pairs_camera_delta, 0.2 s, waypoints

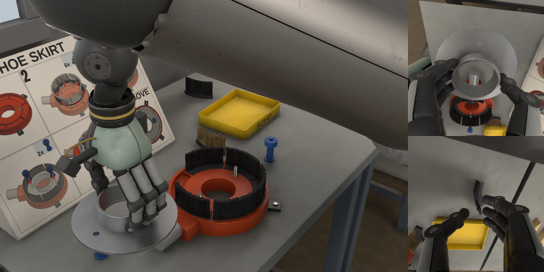R -22 -197 1246, 4 82 57, 40 -54 74, 22, tips 0 -21 145, 23 20 147, 0 19 147, -23 19 147. L -119 99 695, 0 85 53, -77 -34 54, 74, tips 0 47 145, 23 -38 147, 0 -45 147, -23 -40 147. Base. Camera 593, 0 -85 -53

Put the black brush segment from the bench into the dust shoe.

R: position x=+0 y=+6 z=+6 rotation rx=+0.3 ry=+0.0 rz=+0.1 grip=+1 thumb thumb_x=+0 thumb_y=+0 thumb_z=+0 index index_x=+0 index_y=+1 index_z=+0 middle middle_x=+0 middle_y=+0 middle_z=+0 ring ring_x=+0 ring_y=+0 ring_z=+0 | L: position x=+0 y=-1 z=-1 grip=-15 thumb thumb_x=+0 thumb_y=-14 thumb_z=-1 index index_x=+0 index_y=+5 index_z=-1 middle middle_x=+0 middle_y=+12 middle_z=+0 ring ring_x=+0 ring_y=+6 ring_z=-1 | base forward=+0 left=+0 turn_left=+0.0
